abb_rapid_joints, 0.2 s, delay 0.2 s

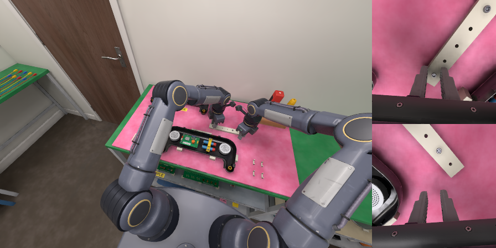R joints 11 51 27 87 -49 60 -13, 529 -153 63, 0 0 -100, 79 -62 0, 20. L joints -15 68 8 62 -31 62 -24, 585 6 38, 0 0 -100, -86 -50 0, 20. Torso joints 530. Base. Camera 46 21 716, 58 17 -80, 29 -96 0
T_ROB_R: MoveAbsJ [10.8,50.6,27.0,87.4,-48.6,59.8,-13.4], vmax, fine, tool0;
T_ROB_R: g_MoveTo 20.1;
T_ROB_L: MoveAbsJ [-15.1,67.5,8.4,61.8,-30.7,61.6,-23.7], vmax, fine, tool0;
T_ROB_L: g_MoveTo 20.0;
Set_torso [530.2];
Set_base [0.0,0.0,0.0];

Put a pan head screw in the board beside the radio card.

T_ROB_L: MoveAbsJ [-15.0,67.7,8.4,61.8,-30.7,61.4,-23.6], vmax, fine, tool0;
T_ROB_L: g_MoveTo 7.0;
